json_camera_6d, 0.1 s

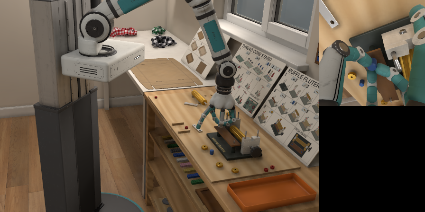R 255 81 1623, -4 92 39, 51 36 -78, 10, tips 0 -13 131, 90 -29 145, 8 11 131, -7 10 132, -89 -29 145. Base. Camera 792, 3 -92 -40
{"arm": {"position": [0.255, 0.081, 1.623], "rotation": [0.860, -0.166, 0.482, 0.508, 0.358, -0.784], "gripper": 0.010, "thumb": [0.000, -0.013, 0.131], "index": [0.090, -0.029, 0.145], "middle": [0.008, 0.011, 0.131], "ring": [-0.007, 0.010, 0.132], "little": [-0.089, -0.029, 0.145]}, "base": [0.000, 0.000, 0.000]}

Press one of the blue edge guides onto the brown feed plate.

{"arm": {"position": [0.255, 0.084, 1.625], "rotation": [0.860, -0.167, 0.482, 0.508, 0.358, -0.784], "gripper": 0.000, "thumb": [0.000, 0.000, 0.120], "index": [0.090, -0.030, 0.145], "middle": [0.000, 0.000, 0.121], "ring": [0.001, -0.002, 0.121], "little": [-0.089, -0.029, 0.145]}, "base": [0.000, 0.000, 0.000]}
